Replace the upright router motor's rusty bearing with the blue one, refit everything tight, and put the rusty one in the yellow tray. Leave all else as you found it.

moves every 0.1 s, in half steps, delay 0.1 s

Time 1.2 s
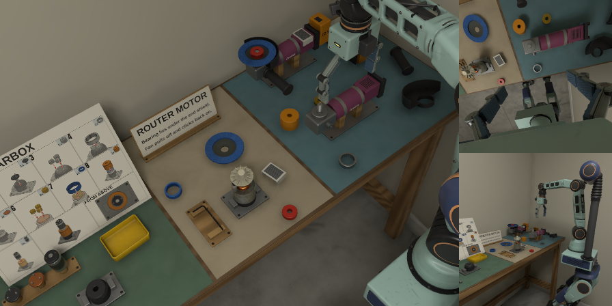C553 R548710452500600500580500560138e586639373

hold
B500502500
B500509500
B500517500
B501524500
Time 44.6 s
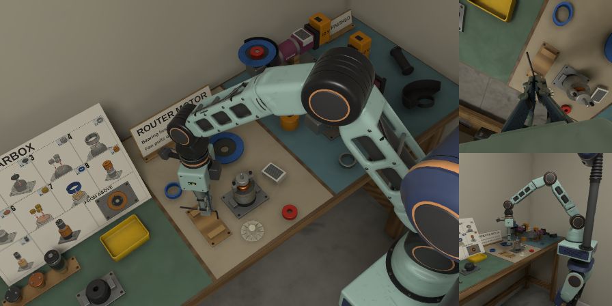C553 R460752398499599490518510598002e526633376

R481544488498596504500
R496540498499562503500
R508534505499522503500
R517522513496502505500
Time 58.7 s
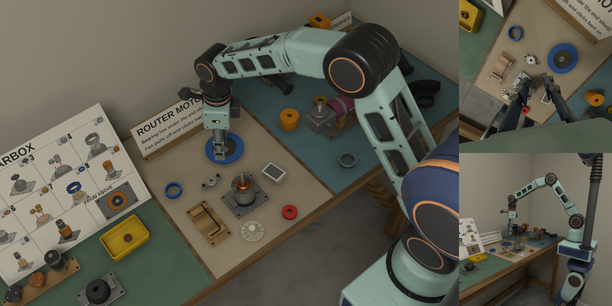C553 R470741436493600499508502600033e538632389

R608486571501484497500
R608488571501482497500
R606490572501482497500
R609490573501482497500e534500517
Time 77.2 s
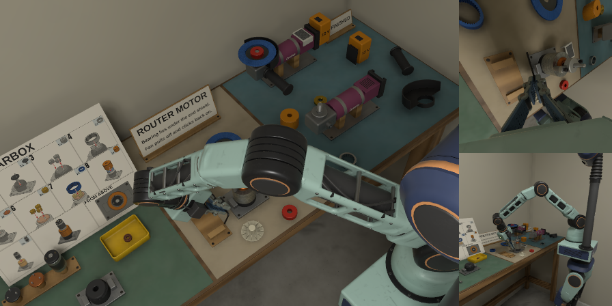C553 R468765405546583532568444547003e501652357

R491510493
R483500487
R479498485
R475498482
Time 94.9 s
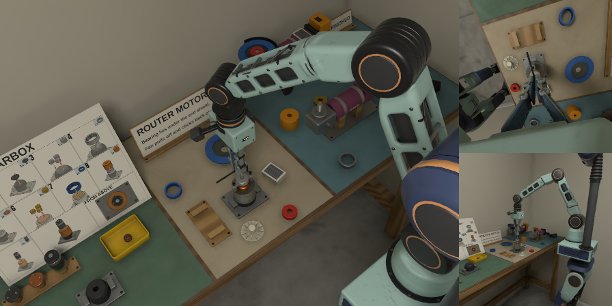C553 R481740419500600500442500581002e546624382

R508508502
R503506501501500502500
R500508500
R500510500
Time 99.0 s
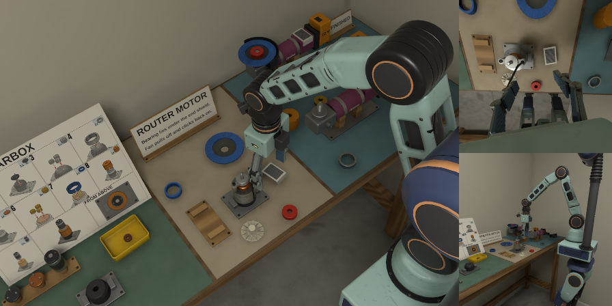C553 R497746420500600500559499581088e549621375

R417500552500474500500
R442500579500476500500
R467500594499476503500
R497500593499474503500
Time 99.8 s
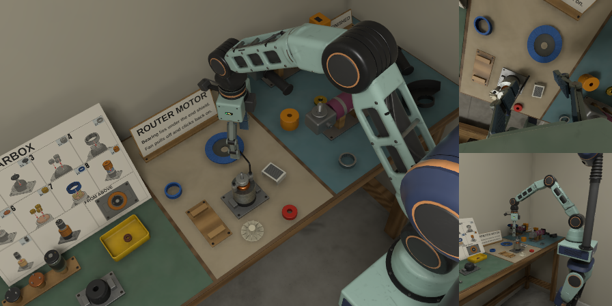C553 R483747447501600500524500597088e539634395

R575500485500474500500
R561498450500476500500
R544500425500476500500
R518500417502474499500
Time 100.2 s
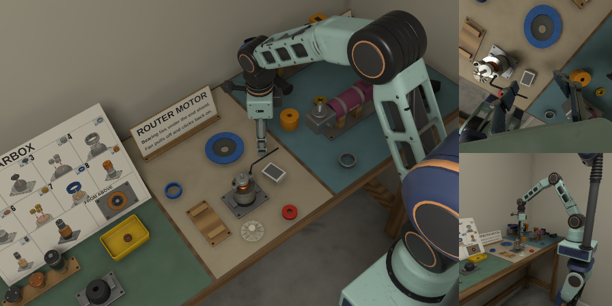C553 R498747445499600500505500600088e549628392

R491500419501474497500
R458500425499474498500
R434500432497476499500
R414502453497476499500
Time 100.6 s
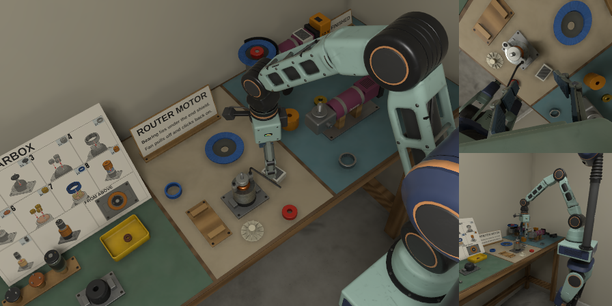C553 R497747428500600501485499599088e551623383

R404502480499474498500
R403502516500474500500e442538528
R411500539500476500500
R448500531498486501500
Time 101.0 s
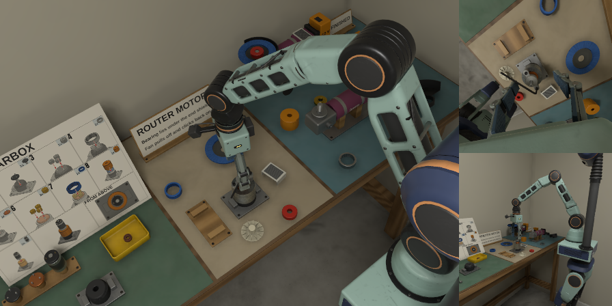C553 R477747423501600500466500594088e540629386

R481500511
hold
hold
hold
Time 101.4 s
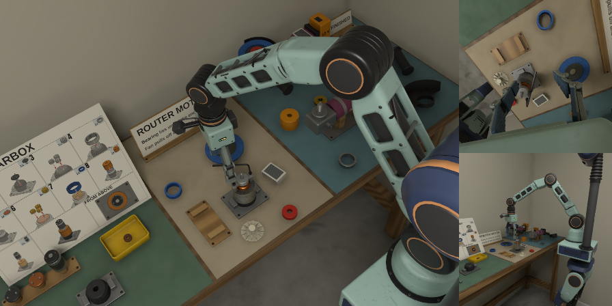C553 R470747427500600499460501592088e536633390

R517492497502530496500
R530484492504560491500
R535480488503572486500
R533484489502568487460
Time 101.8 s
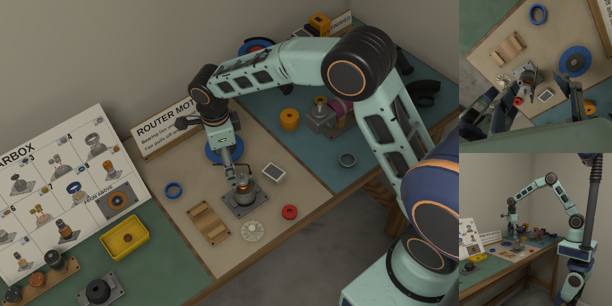C553 R472746426502600500475500597088e536631386

R519492493500540493460
R508496498499514498460
R500500500499502498460
R500500500499500498460
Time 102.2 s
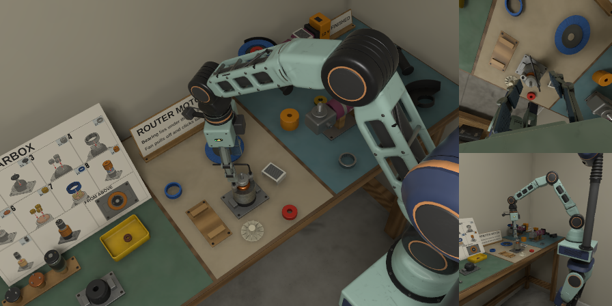C553 R478743424509600499514500599063e536630384

R500500500500498500460
R500500500500500500465
R500500500500500500500
hold
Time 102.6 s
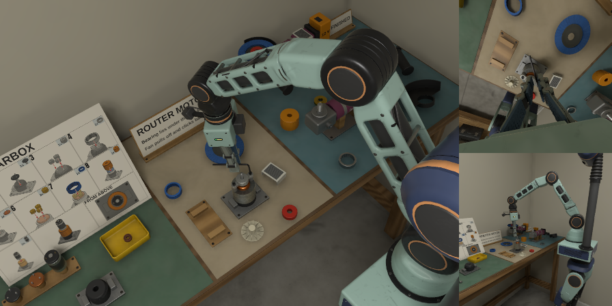C553 R478743424510600499514500599006e536630384

hold
R500500500501500502500
R503500501502500511500
R505498501502508520500
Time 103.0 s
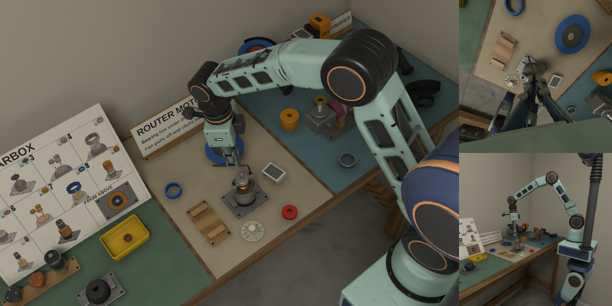C553 R478743424510600499514500599002e536630384

R510500513504550514500
R513502525503594505500
R518504526499614498500
R523504523500616500500
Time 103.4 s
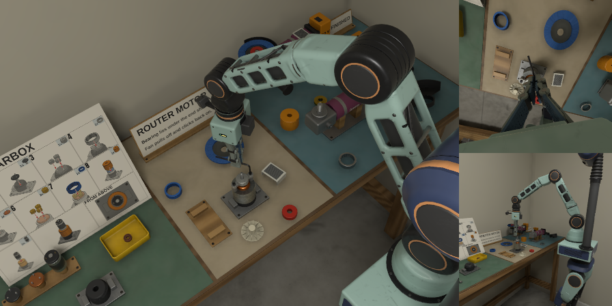C553 R480742426499600500538500592002e540627381

R529504518500618500500
R530504512502612499500
R519504505501570497500
R507504500501526497500
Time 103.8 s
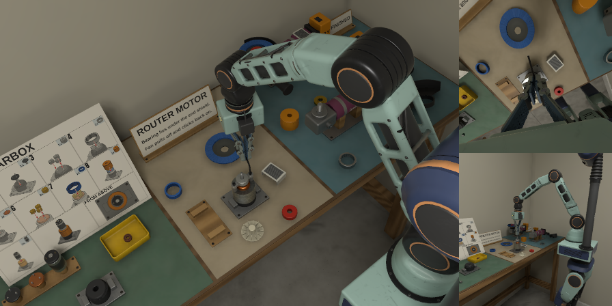C553 R486742432499600500598501521002e539626379

hold
hold
R500502500
R500502500500498500540
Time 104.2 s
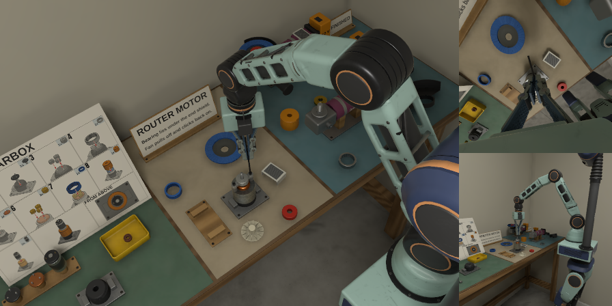C553 R486742432500600500600500509002e539626378

R500502500500498500540
R500500500500500500540
R500498500500500500540
R500500500500500500540
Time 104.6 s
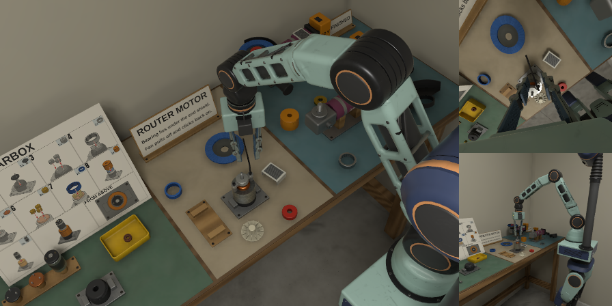C553 R486742432500600500600500510040e539626378

R500500500500500500540
R500500500500500500527
hold
hold
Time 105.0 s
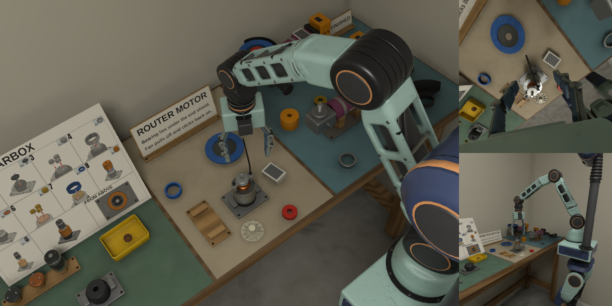C553 R486742432500600500600500510088e539626378

hold
R505502504
R531518525
R557530545500498500500
R557524541500492500500
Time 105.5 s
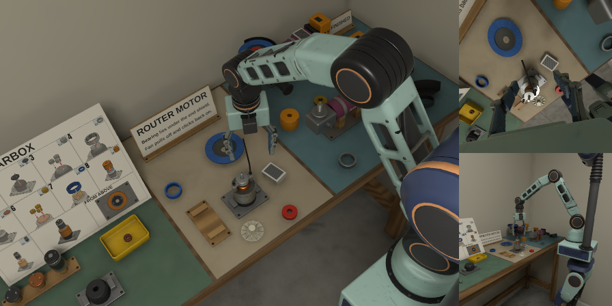C553 R491745435500600500599500510088e539626379

R545508524500484500500
R540500513500470500500
R547500512500458500500
R553500499500448500500
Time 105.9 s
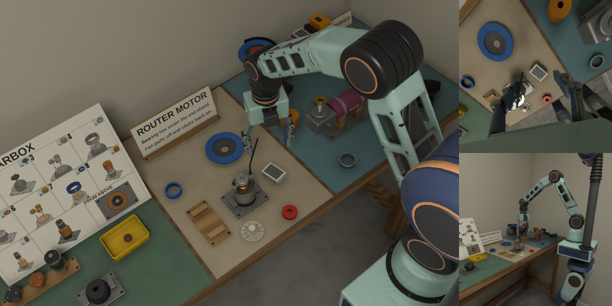C553 R501747441500600500596500527088e543626383

R553498480500440500500
R535498458502436499500
R510500443502434499500
R478502436499436498500
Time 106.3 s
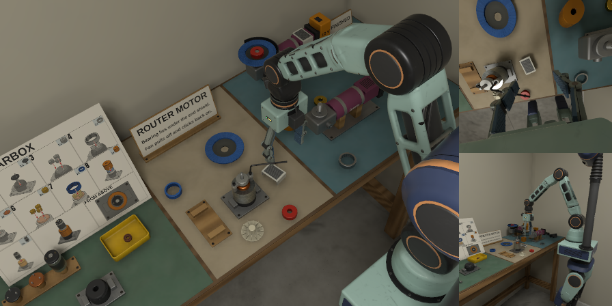C553 R510747435499600501575500566088e551622380

R453500437499436498500
R428500450499436498500
R411500464499436498500
R397502487497436499500
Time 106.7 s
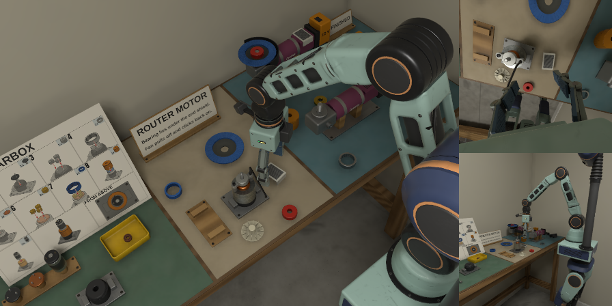C553 R498747423500600501534499594088e551621377

R390502507498436501500
R392500534499436503500
R403500556501436502500
R430502565501438502500
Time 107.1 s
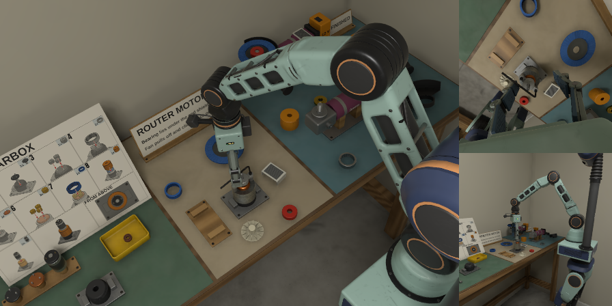C553 R475747426500600500486500599088e540629385

R456502566501438502500
R484500563501436502500
R509498558498436501500
R535500542498436501500
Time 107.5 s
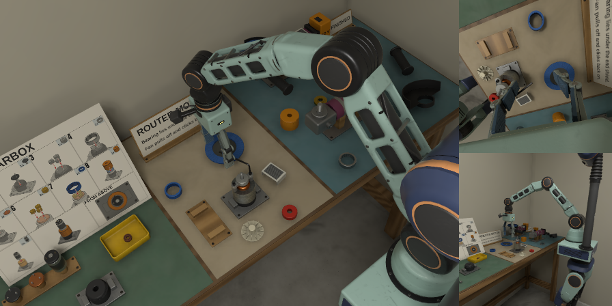C553 R468747440501600500441500581088e534638396

R554500521501436502500
R567500491501436502500
R569498463500436500500
R561500438500436500500
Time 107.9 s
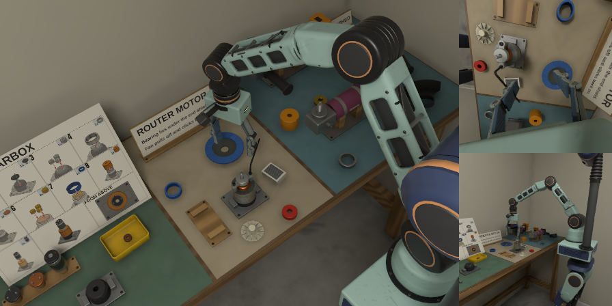C553 R478747443500600500413500550088e543636400

R549500417500436500500
R531500400499436498500
R513500392499438498500
R493500402499444498500
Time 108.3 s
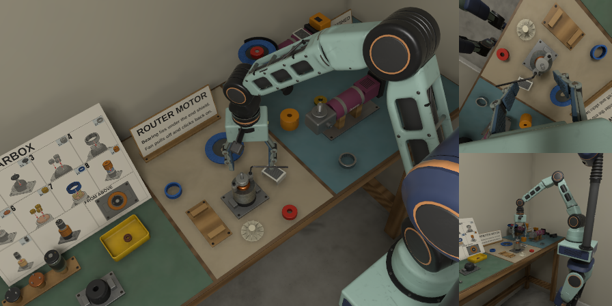C553 R488747426499600500400499503088e553627392

R479500417499452498500
R472500442499464498500
R475500462497476499500
R484500481498488501500
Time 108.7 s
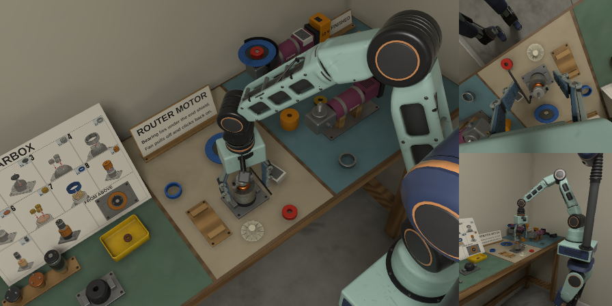C553 R485747408500600501406501467088e552624386

hold
hold
hold
R528488539515500505500
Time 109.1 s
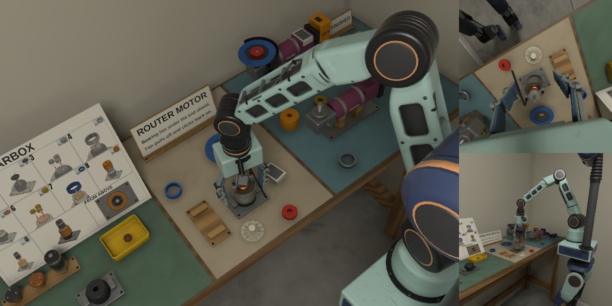C553 R483747406500600500408500462088e551625387

R552476571528500511460
R543478553520500509460
R513492518507500503460
R498502504502500499460
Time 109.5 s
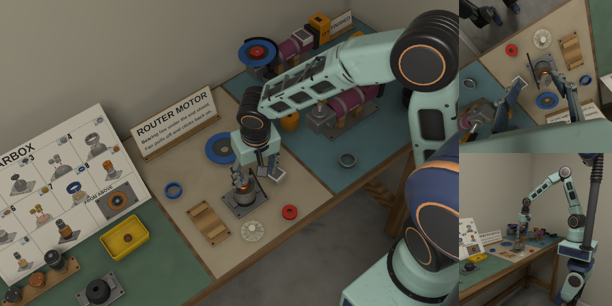C553 R491743416494599513408499462071e558620380

R498500501502500499460
R502498499500500500460
R500500500500500500464
hold
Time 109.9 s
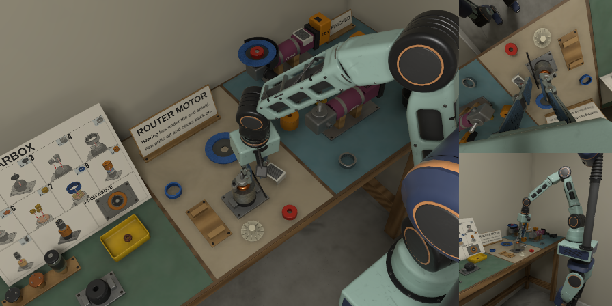C553 R490744416494599513408500462014e558620379

hold
hold
hold
hold
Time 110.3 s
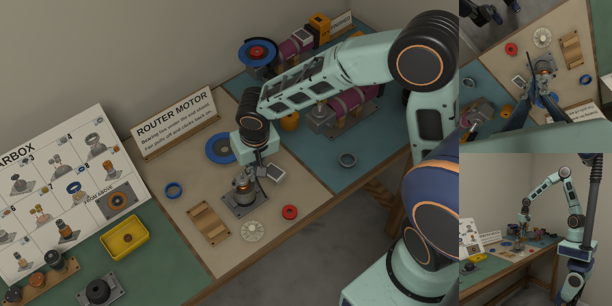C553 R490744416494599514408500462002e558620379

R500500500497500499500
R498498504484500493500
R493496509472508489500
R487498505478550494500
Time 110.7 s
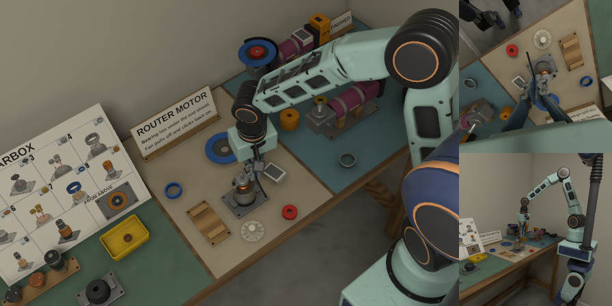C553 R490743417498600506407500462002e558621382

R478502499495594499500
R475502501503614501500
R475502505503618501500
R477502512501620502500
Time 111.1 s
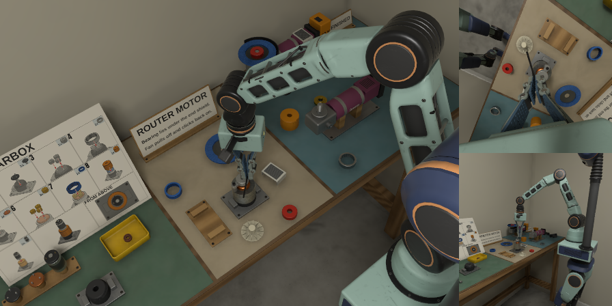C553 R486743417501600500402501518002e552624386

R480502517501618502500
R485502521501618502500
R490502522501618502500
R495502524501618502500
